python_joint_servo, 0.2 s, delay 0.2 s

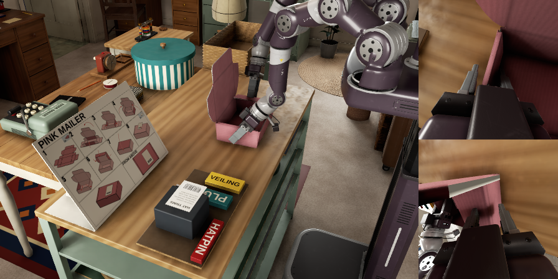R joints 5 69 13 74 48 39 -51, 505 -122 948, -3 46 -89, 7 -88 -46, 46. L joints -22 61 43 76 46 -39 -17, 483 126 892, 57 26 -78, 19 -97 -18, 44. Torso joints 911. Base. Camera 57 1255 1689, 35 -75 -56, -91 -42 0
right.servo_j([0.080, 1.203, 0.226, 1.292, 0.829, 0.673, -0.883])
right.gripper.move(0.046)
left.servo_j([-0.387, 1.070, 0.754, 1.318, 0.811, -0.677, -0.296])
left.gripper.move(0.044)
torso.move(0.911)
base.move(0.000, 0.000, 0.000)

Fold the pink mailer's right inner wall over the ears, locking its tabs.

right.servo_j([-0.004, 1.250, 0.224, 1.276, 0.768, 0.535, -0.763])
left.servo_j([-0.397, 1.102, 0.756, 1.290, 0.818, -0.710, -0.283])
torso.move(0.910)
